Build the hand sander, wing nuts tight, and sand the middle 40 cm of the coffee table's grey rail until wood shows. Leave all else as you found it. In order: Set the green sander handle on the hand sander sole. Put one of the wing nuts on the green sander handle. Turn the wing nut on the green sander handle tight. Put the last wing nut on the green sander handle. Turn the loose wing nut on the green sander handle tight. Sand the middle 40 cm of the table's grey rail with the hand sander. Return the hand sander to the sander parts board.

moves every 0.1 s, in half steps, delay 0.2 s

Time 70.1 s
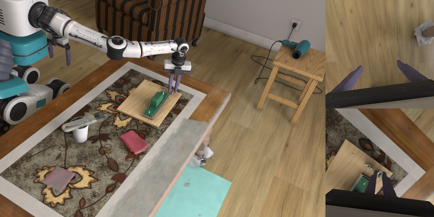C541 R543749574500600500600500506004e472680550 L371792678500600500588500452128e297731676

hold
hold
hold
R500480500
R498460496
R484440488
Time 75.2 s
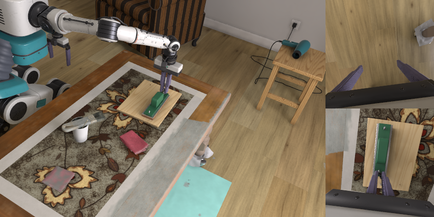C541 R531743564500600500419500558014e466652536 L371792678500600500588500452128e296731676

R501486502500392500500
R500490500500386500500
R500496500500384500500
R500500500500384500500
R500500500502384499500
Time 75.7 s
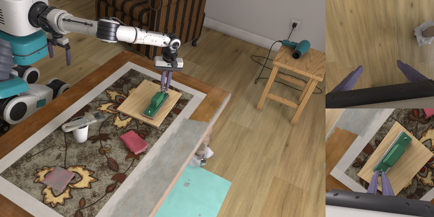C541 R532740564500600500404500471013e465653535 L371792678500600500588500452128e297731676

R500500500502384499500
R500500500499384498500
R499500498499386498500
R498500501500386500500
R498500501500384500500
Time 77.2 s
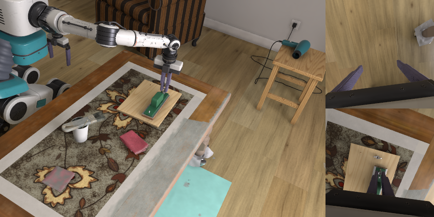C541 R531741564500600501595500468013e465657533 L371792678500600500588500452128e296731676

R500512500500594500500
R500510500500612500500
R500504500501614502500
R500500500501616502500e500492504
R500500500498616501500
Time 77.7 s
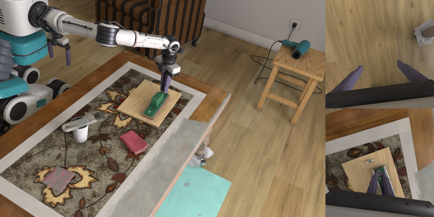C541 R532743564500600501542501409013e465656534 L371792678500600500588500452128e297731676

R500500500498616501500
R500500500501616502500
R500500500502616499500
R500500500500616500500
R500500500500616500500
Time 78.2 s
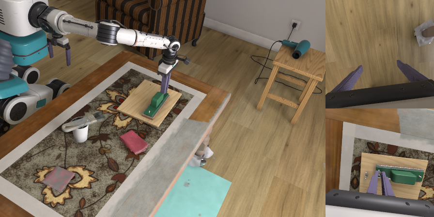C541 R532743564500600500437500422013e465655535 L371792678500600500588500452128e297731676

R500500500500614500500
R501500502500614500500
R501500502501616502500e499488507
R500500500502616499500
R500498500500600500500
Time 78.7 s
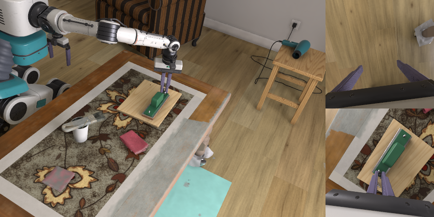C541 R532743564500600500402500522013e466653536 L371792678500600500588500452128e297731676

R500494500500518500500
R500488500500430500500
R500486500500390500500
R500490500500384500500
R500496500500384500500
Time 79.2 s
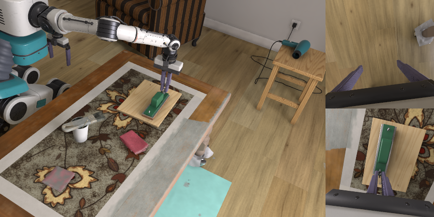C541 R532741564500600501401500515013e465652535 L371792678500600500588500452128e296731676

R500498500500384500500
R499500498499384498500
R499500498499386498500
R500500500500386500500
R500500500500384500500
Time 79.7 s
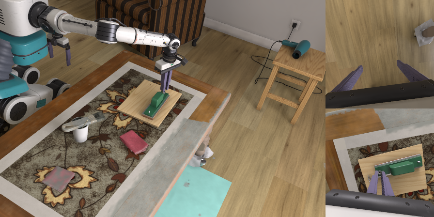C541 R531740564501600500443501418013e465654534 L371792678500600500588500452128e296731676

R500500500500384500500
R500500500500384500500
R500502500500384500500
R500500500499384498500
R500504500499384498500
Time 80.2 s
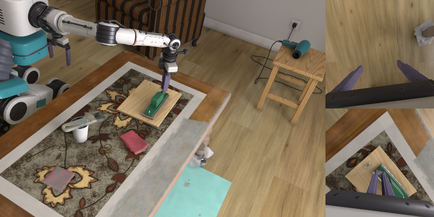C541 R532740564500600501549501413013e465656534 L371792678500600500588500452128e296731676

R500508500500402500500
R500514500500484500500
R500514500500570500500
R500508500500608500500
R500502500500616500500
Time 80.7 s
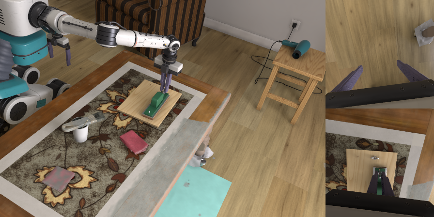C541 R532742564500600501577500436013e465657534 L371792678500600500588500452128e296731676

R500502500500616500500
R500502500501616502500
R500500500501616502500
R500500500500616500500
R500500500500616500500e500488504
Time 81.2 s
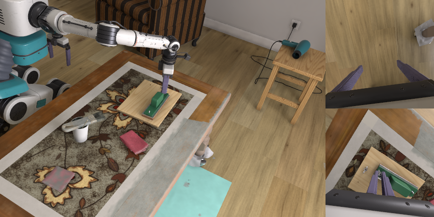C541 R532743564500600500477500403013e465656534 L371792678500600500588500452128e297731676

R500500500501616502500
R500500500501616502500
R500500500500616500500
R500500500500616500500
R500500500500616500500
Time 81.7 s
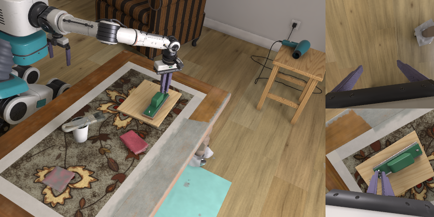C541 R532743564500600500402500478013e465654535 L371792678500600500588500452128e297731676

R500500500500616500500
R500500500500606500500
R500500500500566500500
hold
hold
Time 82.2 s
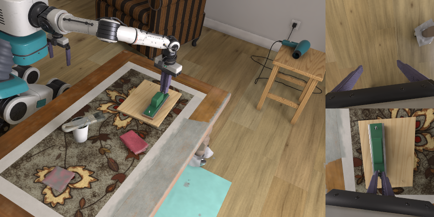C541 R532743564500600500425500566013e465653536 L371792678500600500588500452128e297731676

R500500500500500500500
hold
R500498500500492500500
R500492500500450500500
R500488500500406500500
R500488500500388500500
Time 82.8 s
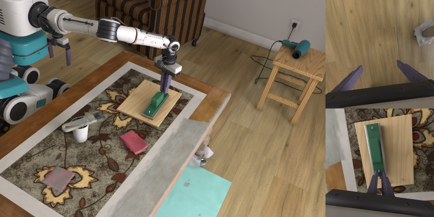C541 R532742564500600500416500554013e465653535 L371792678500600500588500452128e297731676

R500490500500386500500
R500494500500384500500
R500498500500384500500
R500500500500386500500
R500500500500384500500
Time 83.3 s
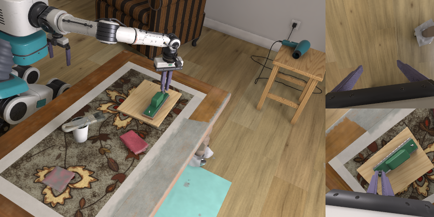C541 R532740564500600501413500450013e465654534 L371792678500600500588500452128e296731676

R498502501500384500500
R498502501499386498500
R500500500499384498500
R501498497500384500500
R500500500500384500500
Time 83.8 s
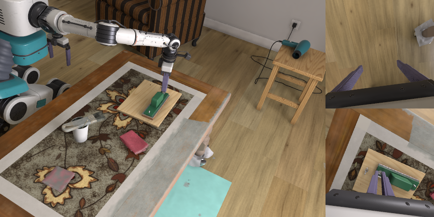C541 R532740564500600500506500400013e465655533 L371792678500600500588500452128e296731676

R500502500500384500500
R500504500500386500500
R500508500499402498500
R500512500499482498500
R500514500500570500500
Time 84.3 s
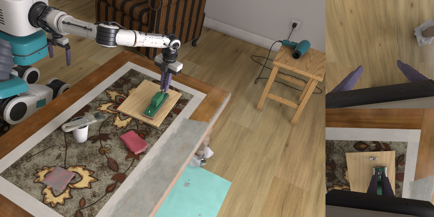C541 R531741564500600500590500457013e465657533 L371792678500600500588500452128e296731676

R500510500501610502500
R500504500501616502500
R500502500500616500500
R500500500500616500500
R500500500500616500500e500488504
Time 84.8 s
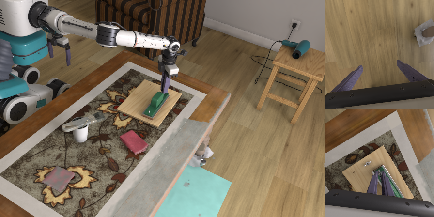C541 R532743564500600500521500402013e465657534 L371792678500600500588500452128e296731676

R500500500501616502500
R500500500501616502500
R500500500500614500500
R500500500500614500500
R500500500500616500500
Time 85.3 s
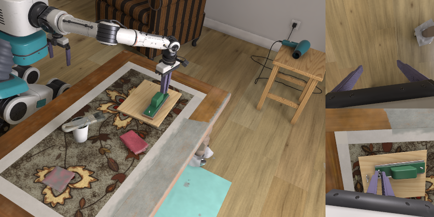C541 R531743564500600500422500438013e465655535 L371792678500600500588500452128e297731676

R500500500501616502500
R500500500501616502500
R500500500500616500500
R500498500500600500500
R500492500500518500500
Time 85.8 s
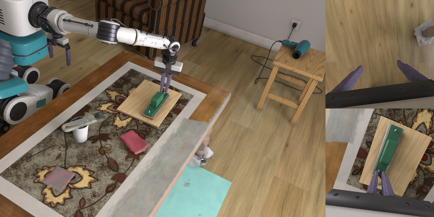C541 R532743564500600501410500543013e465654535 L371792678500600500588500452128e297731676

R500486500500430500500
R500486500500390500500
R500492500499384498500
R500496500499384498500
R500498500500384500500
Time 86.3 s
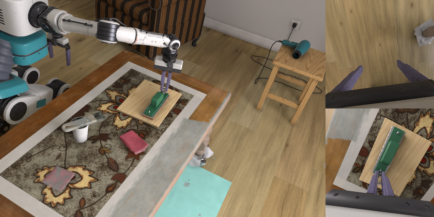C541 R531740564500600500400500493013e465654534 L371792678500600500588500452128e297731676

R500500500500384500500
R500500500500384500500
R500500500500384500500
R500502500500386500500
R500500500499386498500
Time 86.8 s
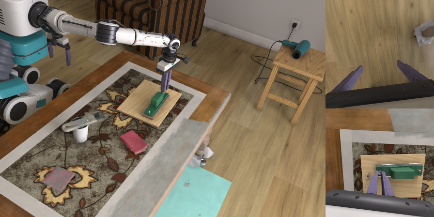C541 R532740564500600501463501407013e465655534 L371792678500600500588500452128e296731676

R500500500499384498500
R500498500500384500500
R500502500500384500500
R500504500499384498500
R500508500499392498500
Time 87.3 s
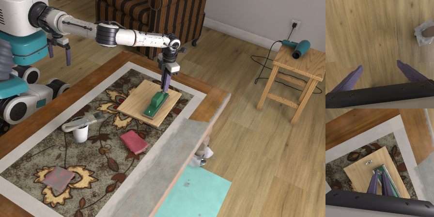C541 R532740564500600501567501426013e465657533 L371792678500600500588500452128e296731676

R500506500500434500500
hold
R500500500500498500500
hold
R500502500500508500500
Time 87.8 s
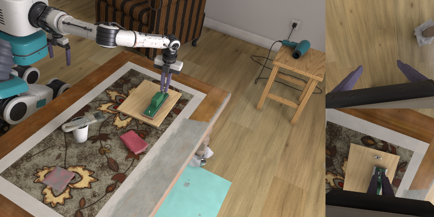C541 R532741564500600501595500468013e465657533 L371792678500600500588500452128e296731676

R500508500500550500500
R500512500500594500500
R500508500500612500500
R500502500501614502500
R500502500501616502500
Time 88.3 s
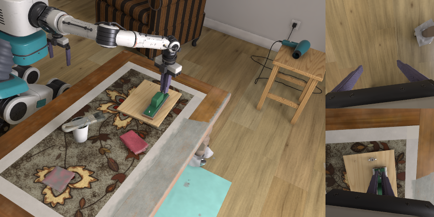C541 R532743564501600501561500421013e465657533 L371792678500600500588500452128e296731676

R500502500498616501500
R500500500500616500500
R500500500500616500500e500488504
R500500500501616502500
R500500500501616502500
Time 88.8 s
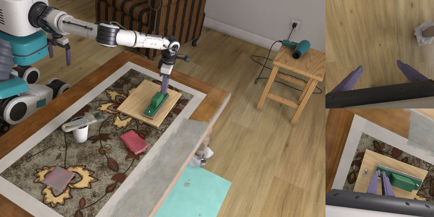C541 R532743564500600500456500410013e465656534 L371792678500600500588500452128e297731676

R500500500500616500500
R500500500500614500500
R500500500500614500500
R500500500500616500500
R500500500500616500500
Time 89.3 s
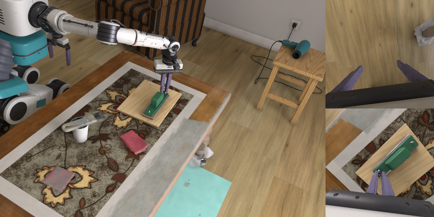C541 R532743564500600500400500499013e465655535 L371792678500600500588500452128e297731676

R500498500500600500500
R500492500500518500500
R500486500500430500500
R500488500500390500500
R500492500500384500500
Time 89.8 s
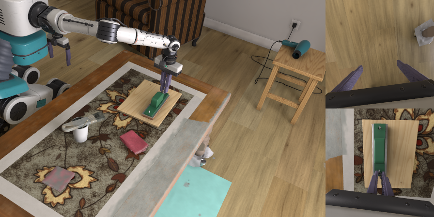C541 R532741564500600500407500536013e465654535 L371792678500600500588500452128e297731676

R500494500500384500500
R500498500500384500500
R498500501500384500500
R500502500500386500500
R500500500500386500500
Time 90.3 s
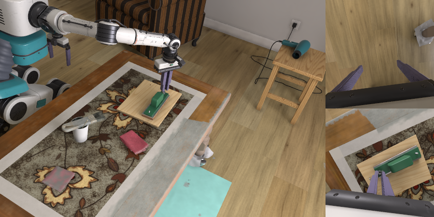C541 R531740564500600500427500432013e465655534 L371792678500600500588500452128e297731676

R500500500500384500500
R500500500500384500500
R500500500500384500500
R500500500500384500500
R500500500499384498500
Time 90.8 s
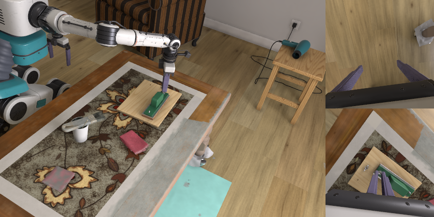C541 R532740564500600500528500404013e465656534 L371792678500600500588500452128e296731676

R500504500501386497500
R499508498500402500500
R500512500500482500500
R500514500500570500500
R500510500500610500500
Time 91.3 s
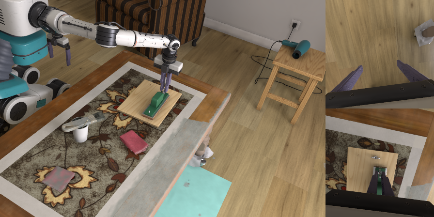C541 R531742564500600501588500452013e465657533 L371792678500600500588500452128e296731676

R500504500501616502500
R500502500501616502500
R500500500500616500500
R500500500500616500500
R500500500501616502500
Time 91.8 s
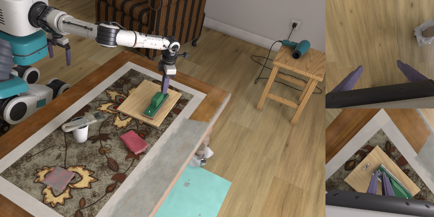C541 R531743564500600500499500400013e465657534 L371792678500600500588500452128e296731676

R500500500501616502500
R500500500500614500500
R500500500500614500500
R500500500500616500500
R500500500501616502500e501490506
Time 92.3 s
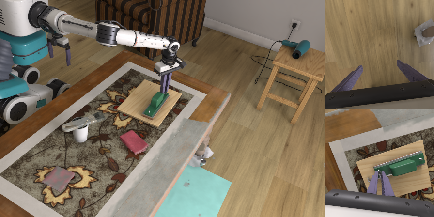C541 R531743564500600501410501456013e465656534 L371792678500600500588500452128e297731676

R500500500501616502500
R500500500500616500500
R500500500500608500500
R500500500500566500500
R500500500500522500500
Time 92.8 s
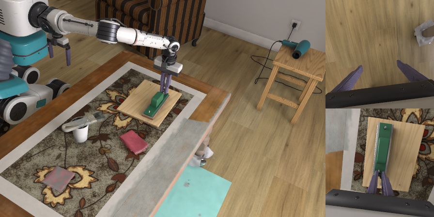C541 R531743564500600501420500560013e465654535 L371792678500600500588500452128e297731676

hold
hold
R500494500500450500500
R500486500500402500500
R500486500500386500500
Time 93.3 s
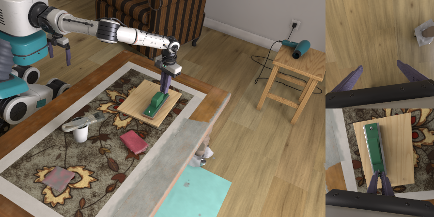C541 R532743564500600501417500555013e465654535 L371792678500600500588500452128e297731676

R500490500500384500500
R500496500500384500500
R500498500499384498500
R500500500499384498500
R500500500500386500500
